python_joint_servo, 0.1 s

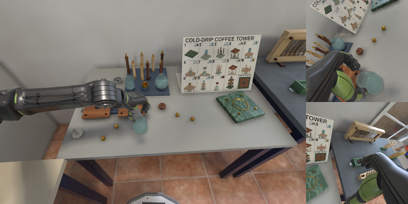R joints 92 64 -54 78 -127 101 -140, 521 -523 1091, -1 0 -100, 76 -64 0, 96, tips 15 -12 123, 21 106 124, 4 106 125, -13 107 122, -28 104 102. L joints 79 43 -92 119 52 -59 47, 445 66 832, 0 0 -100, -80 61 0, 52, tips 15 -13 124, 24 -81 125, 6 -81 125, -10 -40 66, -22 -39 60. Torso joints 341. Base. Camera 100 0 1307, 66 2 -75, 2 -100 0
right.servo_j([1.604, 1.109, -0.947, 1.365, -2.219, 1.759, -2.442])
right.gripper.move(0.096)
right.move_thumb(0.015, -0.012, 0.123)
right.move_index(0.021, 0.106, 0.124)
right.move_middle(0.004, 0.106, 0.125)
right.move_ring(-0.013, 0.107, 0.122)
right.move_little(-0.028, 0.104, 0.102)
left.servo_j([1.381, 0.752, -1.597, 2.076, 0.910, -1.023, 0.829])
left.gripper.move(0.052)
left.move_thumb(0.015, -0.013, 0.124)
left.move_index(0.024, -0.081, 0.125)
left.move_middle(0.006, -0.081, 0.125)
left.move_ring(-0.010, -0.040, 0.066)
left.move_little(-0.022, -0.039, 0.060)
torso.move(0.341)
base.move(0.000, 0.000, 0.000)

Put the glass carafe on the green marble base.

left.servo_j([1.339, 0.748, -1.610, 2.064, 0.860, -1.002, 0.837])
left.gripper.move(0.053)
left.move_middle(0.007, -0.081, 0.125)
left.move_ring(-0.010, -0.040, 0.067)
left.move_little(-0.020, -0.039, 0.060)
